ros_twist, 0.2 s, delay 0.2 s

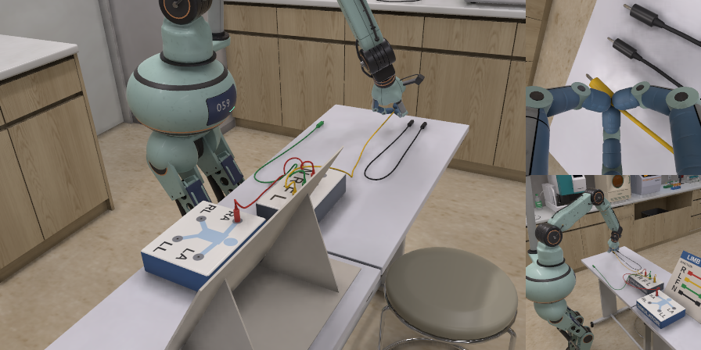R 512 257 781, 5 55 -84, -6 -83 -55, 4, tips 0 -12 130, 8 3 133, -9 3 133. Base. Camera 967 -1180 1417, -48 73 -49, 85 52 -6

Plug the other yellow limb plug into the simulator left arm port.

twist: {linear: {x: -0.004, y: -0.011, z: 0.010}, angular: {x: -0.05, y: 0.04, z: 0.00}}
gripper: {position: 0.000}
thumb: {thumb_x: 0.000, thumb_y: 0.000, thumb_z: 0.000}
index: {index_x: 0.000, index_y: 0.000, index_z: 0.000}
middle: {middle_x: 0.005, middle_y: -0.002, middle_z: 0.001}
cmd_vel: {linear: {x: 0.000, y: 0.000}, angular: {z: 0.00}}
